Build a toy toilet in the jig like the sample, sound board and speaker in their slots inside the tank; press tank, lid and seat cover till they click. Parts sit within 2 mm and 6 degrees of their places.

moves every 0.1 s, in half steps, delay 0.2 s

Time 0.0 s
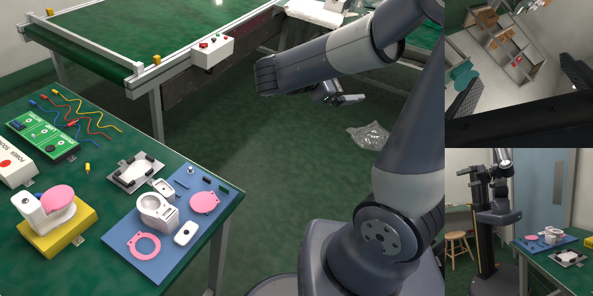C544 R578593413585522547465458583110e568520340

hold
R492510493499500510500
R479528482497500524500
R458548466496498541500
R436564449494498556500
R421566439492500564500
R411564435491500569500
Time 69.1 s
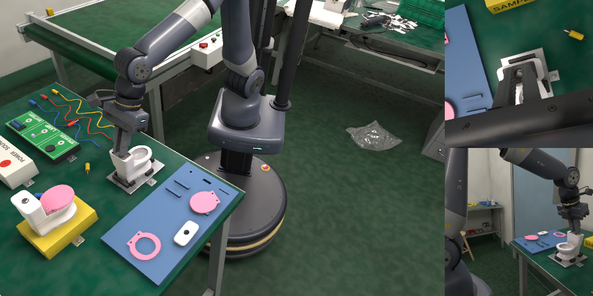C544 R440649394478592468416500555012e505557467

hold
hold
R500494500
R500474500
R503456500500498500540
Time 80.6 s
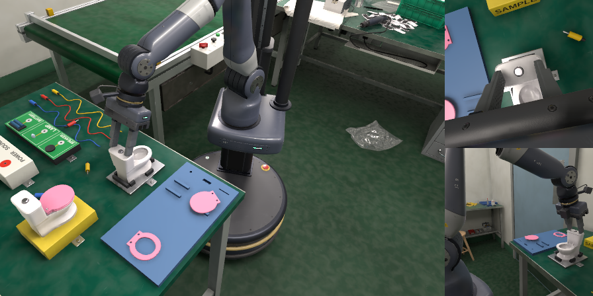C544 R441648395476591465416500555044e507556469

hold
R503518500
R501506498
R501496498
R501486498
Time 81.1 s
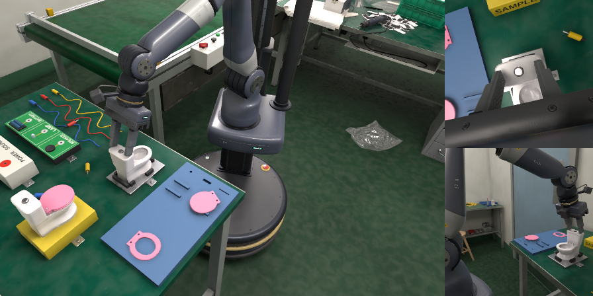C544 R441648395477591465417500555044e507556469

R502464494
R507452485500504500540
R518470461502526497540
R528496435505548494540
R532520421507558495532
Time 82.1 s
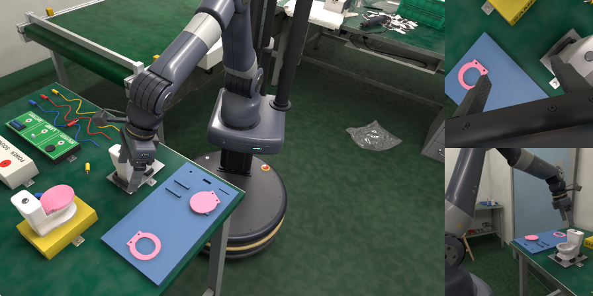C544 R452647370467594487461499592086e506562451

R538538416498560509500
R534540420497558510500
R527548440498544509500
R515554461498528506500
R509554479498514503500
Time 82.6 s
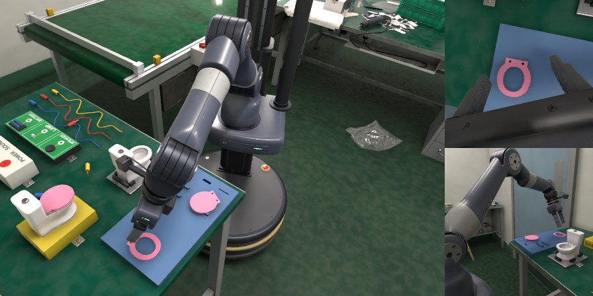C544 R462658347459591507515499599086e507581424

R503546492
R501526498
hold
R499498502
hold
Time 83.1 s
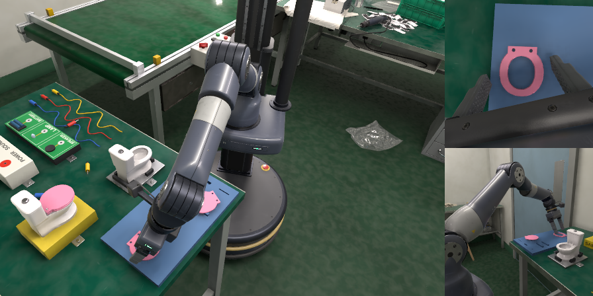C544 R464670342458590510524500597086e507591415

hold
hold
hold
R499498504
hold
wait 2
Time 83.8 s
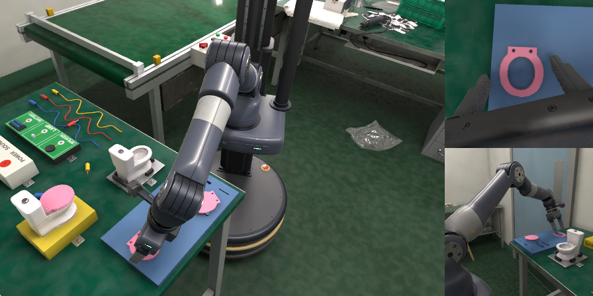C544 R463670343458590510524500597086e507591415

R497516500500502500500
R494530501500502500479
R494522501
hold
hold
hold
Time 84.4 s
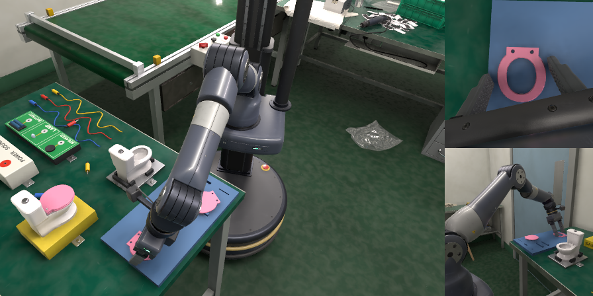C544 R462674342458590511525500597075e506593414

hold
R500496503499500502496
R500486503
R499476502
R499480502
hold
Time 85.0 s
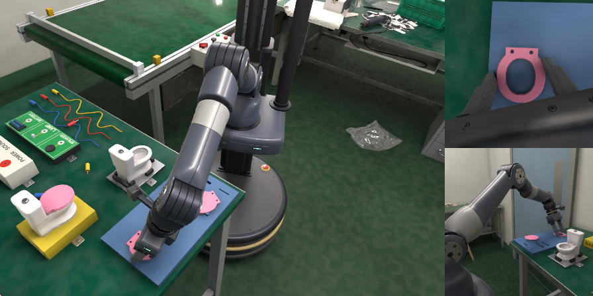C544 R463673343457590510524501597068e507592415

hold
hold
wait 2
R500474503
R499448507500500497500
R496430525501490496500
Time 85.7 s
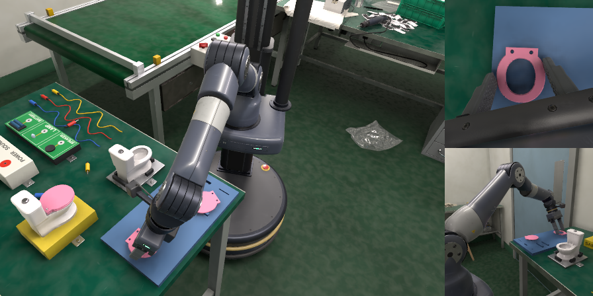C544 R462670343457590510525501597068e507591415

R491426544502476494500
R490434565502458491500
R488454580503444487500
R487464589503438487500
R484470592500438490500
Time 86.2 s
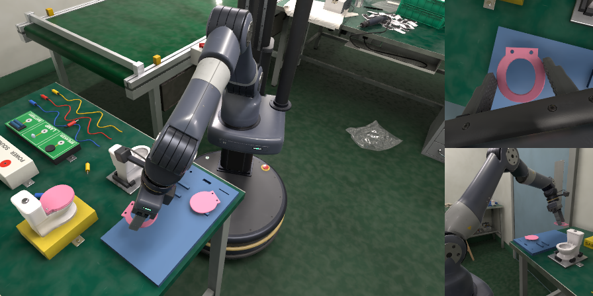C544 R460653354461592501500499600068e507577428

R483470593498438493500
R485470595498436496500
R486470593498436499500
R485470595496436502500
R484470592495438503500
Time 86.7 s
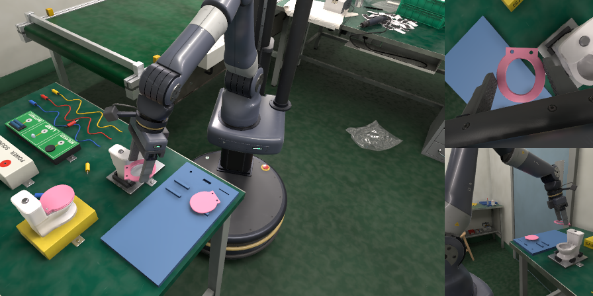C544 R456644379473594480444501583068e509559457

R484472592493436505500
R486482583491434508500
R489498573490440510500
R492532552494462508500
R494564531
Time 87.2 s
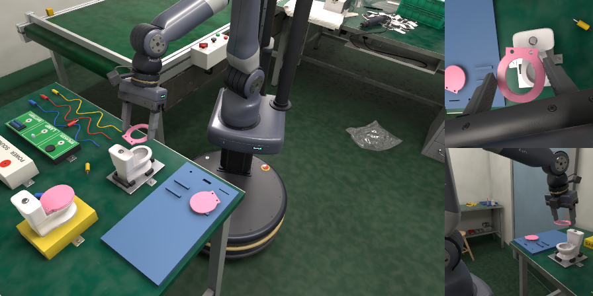C544 R452638403485591461407501536068e517553479

R496578512
R497574500
R491552485
R486530476
R490512484
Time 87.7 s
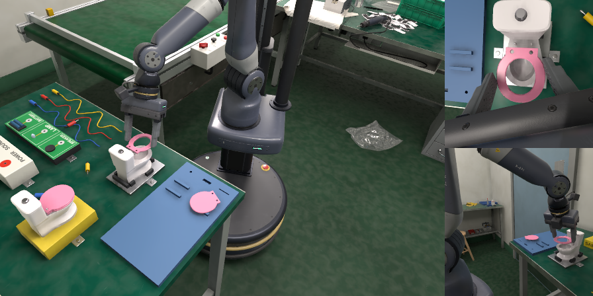C544 R450655408488590458403499526068e513554477

hold
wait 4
R500500500
R501500498
hold
hold
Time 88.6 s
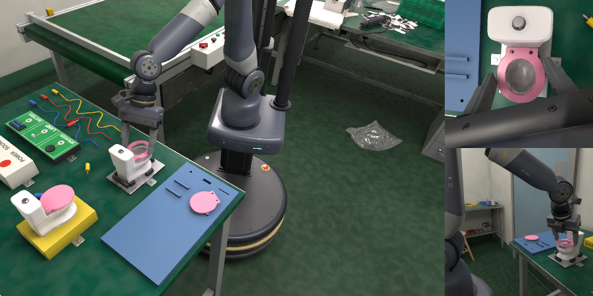C544 R448657406487590458403499526068e509555474

hold
R499502502
R499504502
R500506500
R500508500
R502512501
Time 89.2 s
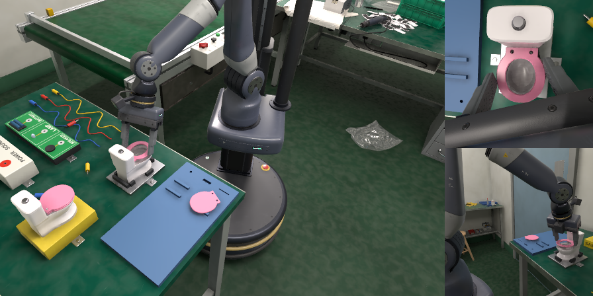C544 R448658405487590458403499526068e508555473

R502512501
R500510500
hold
hold
R500500500500500500513
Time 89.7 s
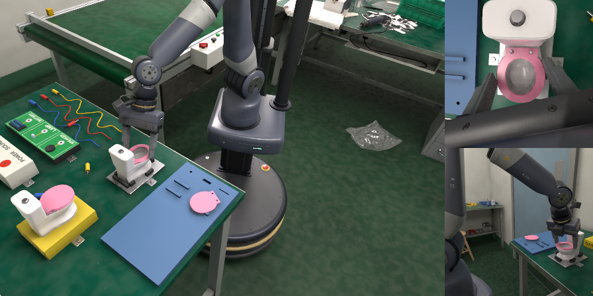C544 R448661405487590458403499526068e507556472

hold
hold
hold
hold
R500478500
R502450501
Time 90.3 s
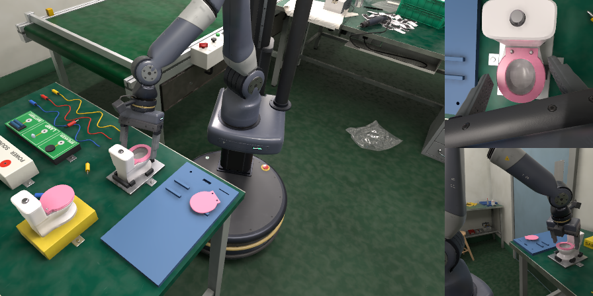C544 R448661405488590458403499526081e507556472

R506424499
R509410495500498500504
R520432488508480503500
R529470482517456508500
R538500477521440509500
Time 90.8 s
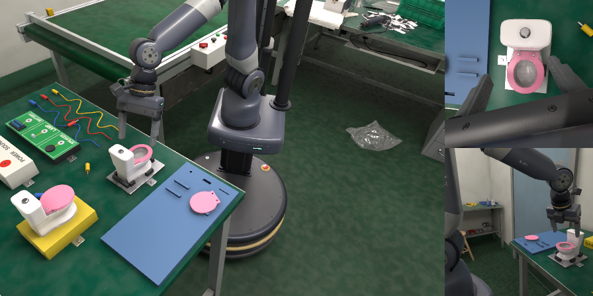C544 R449646405488590458403499526083e514554478

R544514473521436509500
R545522472518434509500
R548526471516434505500
R549526470516434502500
R546524470514432501500
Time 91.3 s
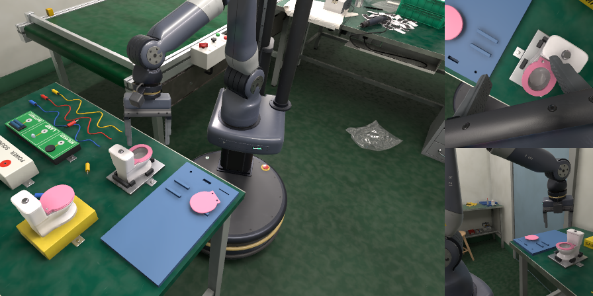C544 R460645398498596471404490472085e512555473

R548524471511432499500
R548524471510434497500
R548524471509434495500
R548524471506432492500
R548524471506432489500
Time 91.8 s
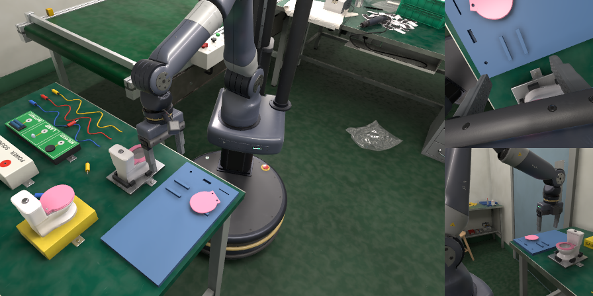C544 R473652390511599488441496420085e508558461

R548524471504432488500
R548524471501432486500
R548522471501434483500
R548522471499434482500
R545524472498436480500
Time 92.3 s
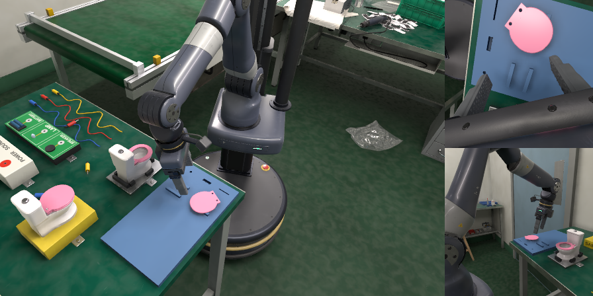C544 R487659382523597504502504400085e506564447

R533528480498454483500
R519534489499474489500
R508524496498488496500
hold
hold
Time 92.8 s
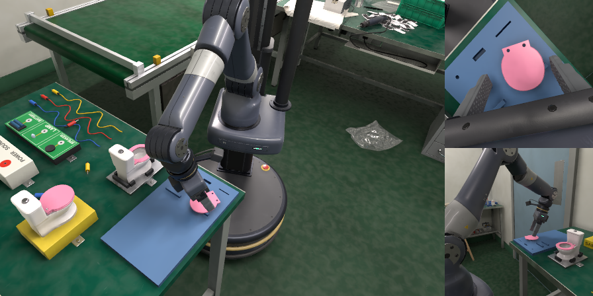C544 R497667375532593518549500413085e505572435

hold
hold
hold
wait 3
R505514504501500498500
R508528506501500498475
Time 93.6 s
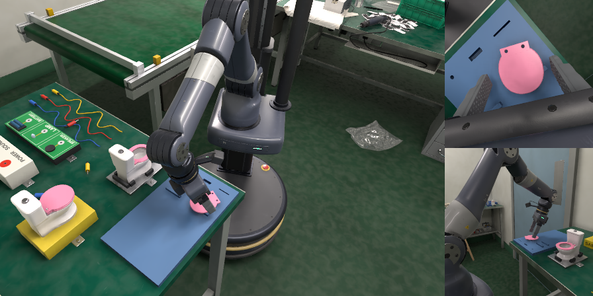C544 R497668375532593518550499414085e505573434

R506520505
R503506502
hold
hold
hold
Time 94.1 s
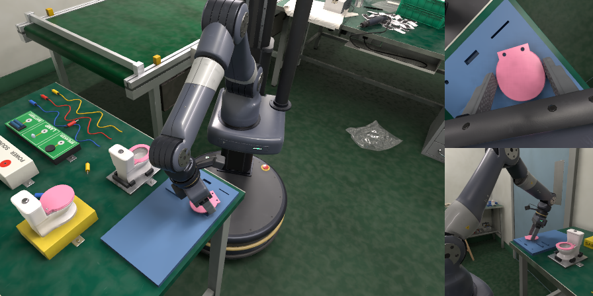C544 R498672376532593518550500414067e505574433

R502496501
R502486501500500500490
R500476503
R499480502
R499492502
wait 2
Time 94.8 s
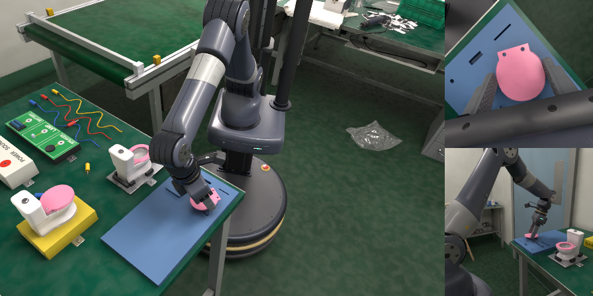C544 R499669376532593518550500414067e505572434

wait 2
R498474503
R494450508500504500500
R483446515501522508500
R474458520505542516500
R467468525507554521500
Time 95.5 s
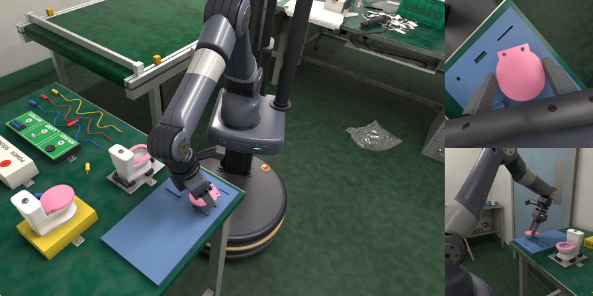C544 R498663376533593518549500413067e506571436

R463478527507562521500
R461484530504564521500
R458484531502566520500
R458484531501566518500
R458484531499566517500
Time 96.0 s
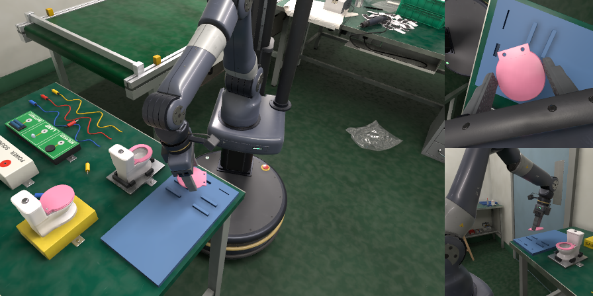C544 R489656383522597508499508400067e507563448

R458484531497566513500
R458484531496568512500
R459484529494568511500
R459484529493568509500
R458484531491568508500
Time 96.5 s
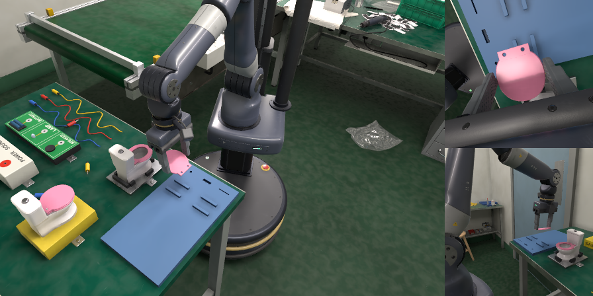C544 R477651391510599495439502421067e510558460

R458484531488568506500
R460484532486566505500
R458484531485566503500
R459482529483566502500
R459484529483566499500
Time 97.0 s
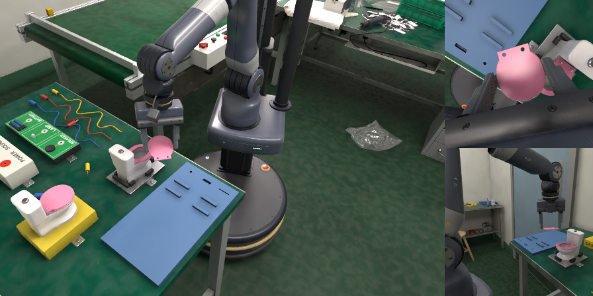C544 R466647399496598483404492474067e514555471

R461486528480566497500
R462490526480564497500
R466508524481554498500
R472530519484540498500
R483552512491522498500
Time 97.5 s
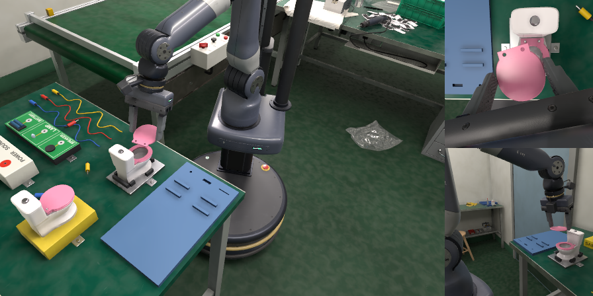C544 R454643407483594471408495538067e518553479

R493566502
R491552488500502500500
R486530479
R488512483
hold
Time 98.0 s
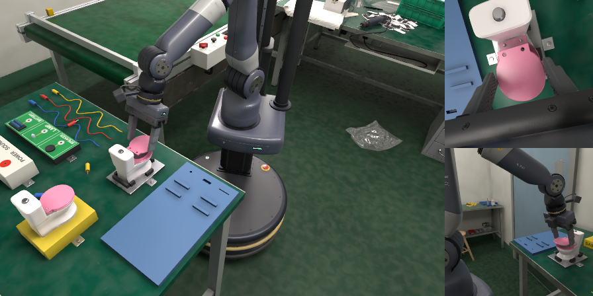C544 R450656408479592468417500555067e513554475

hold
hold
R500500500
R500502500
R501506498
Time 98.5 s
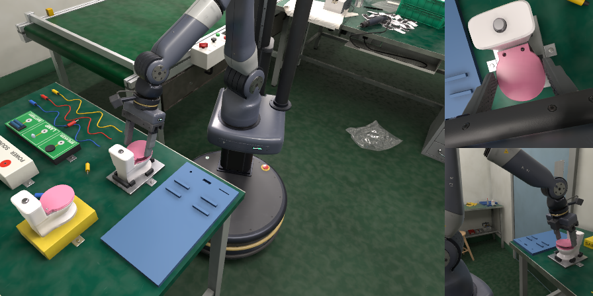C544 R448657406479592468417500555067e511555473

R501508498
R500510500
R499508502
hold
R502500501
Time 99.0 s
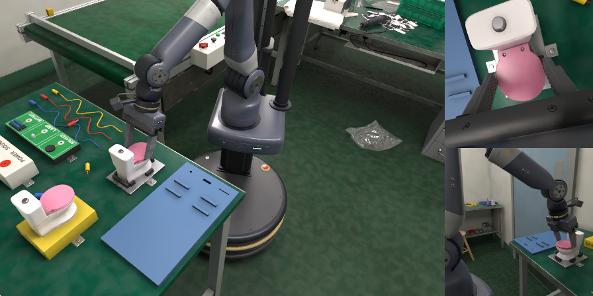C544 R448660406479592468417500555067e510555472

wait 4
R502502501
hold
hold
R500500500
hold
hold
hold
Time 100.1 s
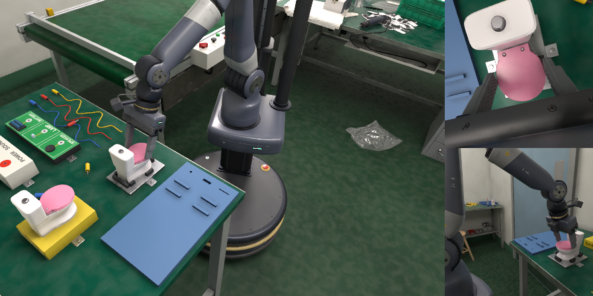C544 R448660406479592468417500555067e510555472

R500500500500500500512
hold
hold
hold
R502496501
R502490501
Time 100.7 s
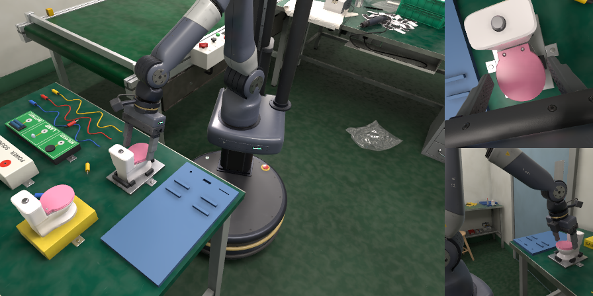C544 R448660406479592468417500555079e509555472

R498488496
R488490483
R484496478
R490498484
hold
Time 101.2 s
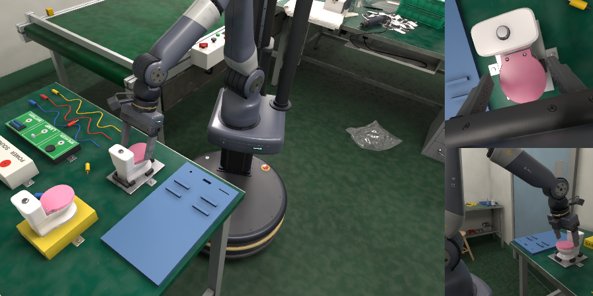C544 R447658403479592468417500555079e509555472

hold
R502500501500500500463
hold
hold
hold
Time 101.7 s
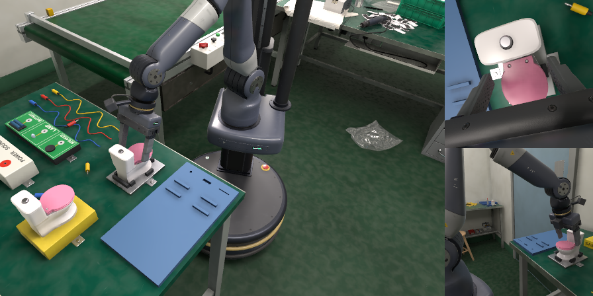C544 R446658402479592468417500555073e508556470

hold
hold
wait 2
R499502502
R499506502
R500510500
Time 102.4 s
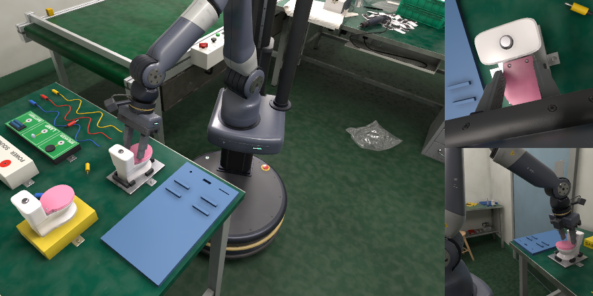C544 R446658402479592468417500555042e508556470

R500510500
R500510500
R502512501
R502516501
R502518501
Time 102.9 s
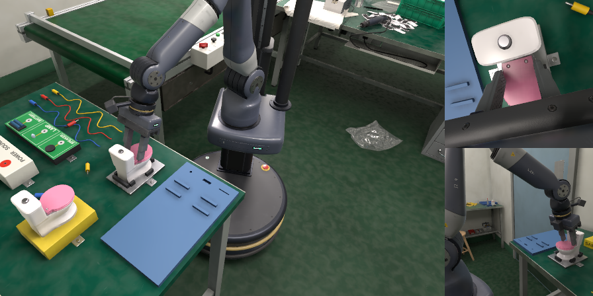C544 R446659402478592468417500555042e507556470

R502522501
R502524501
R502526501
R502530501
R502532501
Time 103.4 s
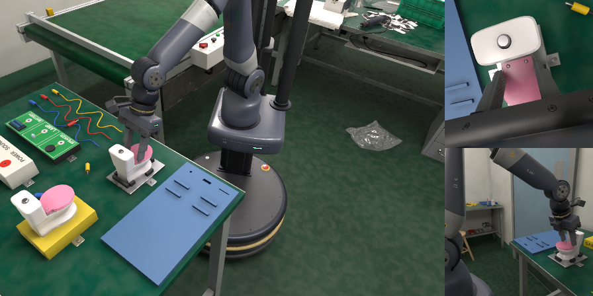C544 R446659402478592467417499555042e507556470

hold
hold
R502520501
R501506498
R501498498
R502488501501500498540
